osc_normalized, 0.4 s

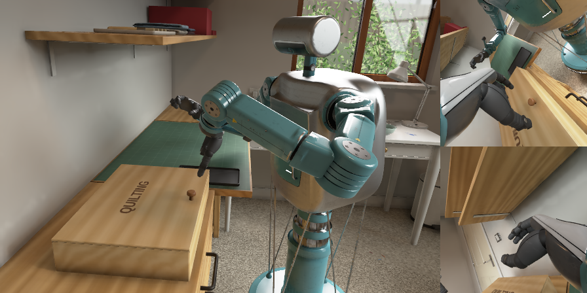R 475 -171 275, 34 94 0, 81 -29 51, 37, tips 15 20 124, 24 72 125, 6 73 125. L 492 195 209, 30 -10 -95, 34 94 0, 54, tips 15 1 124, 15 -94 125, 6 -43 74. Base. Camera 684 971 532, -28 -91 -32, -96 28 4

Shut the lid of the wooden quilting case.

[0.000, 0.000, 0.000, 0.000, 0.000, 0.000, 0.22, 0.000, 0.000, 0.000, 0.000, 0.000, 0.000, 0.000, 0.000, 0.000, -0.006, 0.017, 0.024, 0.000, 0.000, 0.000, -0.13, 0.000, 0.000, 0.000, 0.000, 0.000, 0.000, 0.000, 0.000, 0.000, 0.000, 0.000, 0.000]
